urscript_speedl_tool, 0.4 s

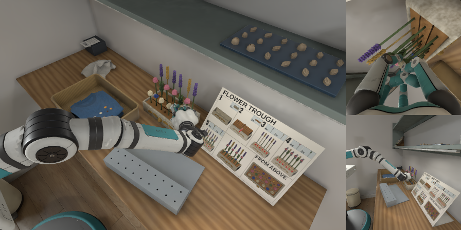R 53 673 615, -7 34 94, -100 2 -8, 25, tips 0 -16 149, -11 3 116, 13 18 146, -13 18 146, 21 7 90. Base. Camera 847, 1 76 65, 100 -2 0

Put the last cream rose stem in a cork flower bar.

speedl(in_tool([0.018, 0.000, 0.007, 0.00, 0.02, 0.00]), a=5)
rq_move(239)
set_thumb([0.000, 0.000, 0.000])
set_index([0.000, 0.000, 0.000])
set_middle([0.000, 0.000, 0.000])
set_ring([0.000, 0.000, 0.000])
set_little([0.000, 0.000, 0.000])
set_base([0.000, 0.000, 0.000])
